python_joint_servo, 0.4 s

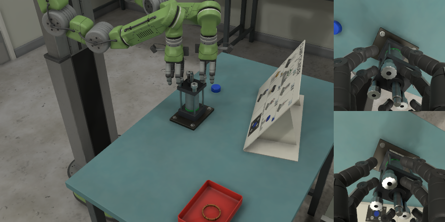R joints -20 6 51 59 111 158 15, 523 -37 190, 0 0 -100, -44 90 0, 33, tips 18 -25 147, 18 24 147, -18 25 146, -18 -26 146. L joints -16 30 40 35 131 132 -97, 620 43 189, 0 0 -100, 44 -90 0, 32, tips 18 24 147, 18 -24 147, -18 -25 146, -18 25 146. Torso joints 841. Base. Camera 1224 -984 935, -49 62 -61, 81 59 -5
right.servo_j([-0.353, 0.108, 0.890, 1.036, 1.938, 2.757, 0.270])
right.gripper.move(0.033)
right.move_thumb(0.018, -0.025, 0.147)
right.move_index(0.018, 0.024, 0.147)
right.move_middle(-0.018, 0.025, 0.146)
right.move_ring(-0.018, -0.026, 0.146)
left.servo_j([-0.282, 0.523, 0.702, 0.604, 2.292, 2.310, -1.685])
left.gripper.move(0.032)
left.move_thumb(0.018, 0.024, 0.147)
left.move_index(0.018, -0.024, 0.147)
left.move_middle(-0.018, -0.025, 0.146)
left.move_ring(-0.018, 0.025, 0.146)
torso.move(0.841)
base.move(0.000, 0.000, 0.000)

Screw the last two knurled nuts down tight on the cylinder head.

right.servo_j([-0.326, 0.084, 1.030, 0.855, 2.085, 2.589, -0.508])
right.gripper.move(0.031)
right.move_thumb(0.018, -0.023, 0.147)
right.move_index(0.018, 0.023, 0.147)
right.move_middle(-0.018, 0.025, 0.147)
right.move_ring(-0.018, -0.025, 0.147)
left.servo_j([-0.270, 0.477, 0.644, 0.778, 2.204, 2.437, -0.889])
left.gripper.move(0.031)
left.move_thumb(0.018, 0.023, 0.147)
left.move_index(0.018, -0.024, 0.146)
left.move_middle(-0.018, -0.026, 0.147)
